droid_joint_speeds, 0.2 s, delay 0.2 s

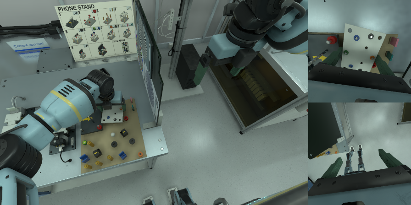R joints 108 39 -64 111 -75 115 -104, 393 -179 349, 0 0 -100, 0 -100 0, 110. L joints 88 25 -90 74 78 -80 35, 547 151 37, 0 0 -100, -26 -97 0, 95. Torso joints 493. Base. Camera 195 80 655, 46 -18 -87, -30 -95 4

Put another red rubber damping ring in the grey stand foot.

[0.00, 0.00, 0.00, 0.00, 0.00, 0.00, 0.00, 0.00, 0.00, 0.02, 0.01, 0.03, 0.00, 0.00, 0.00, 0.04, 0.000, 0.000, 0.000, 0.00]
